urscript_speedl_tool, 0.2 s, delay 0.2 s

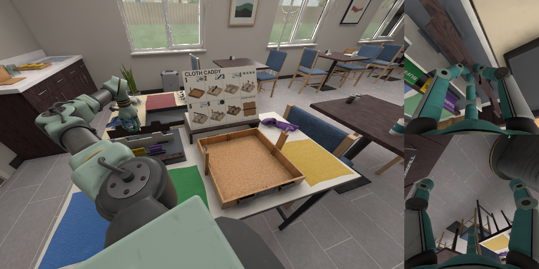R 481 306 -264, 0 100 0, -53 0 85, 142, tips 0 -82 147, 71 41 147, -71 41 147. L -375 466 600, 0 100 0, -28 0 96, 1, tips 0 11 146, 6 -5 144, -4 -5 145. Base. Head 58 40. Camera 547, 0 64 76, 100 0 0

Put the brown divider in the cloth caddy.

speedl(in_tool([0.000, 0.000, 0.000, 0.00, 0.00, 0.00]), a=5) # right
rq_move(0) # right
set_thumb([0.000, 0.000, 0.000]) # right
set_index([0.000, 0.000, 0.000]) # right
set_middle([0.000, 0.000, 0.000]) # right
speedl(in_tool([-0.002, -0.008, -0.086, 0.00, 0.00, 0.00]), a=5) # left
rq_move(203) # left
set_thumb([0.000, 0.000, 0.000]) # left
set_index([0.000, 0.000, 0.000]) # left
set_middle([0.000, 0.000, 0.000]) # left
set_base([0.000, 0.000, 0.00])
set_head([0.00, 0.00])
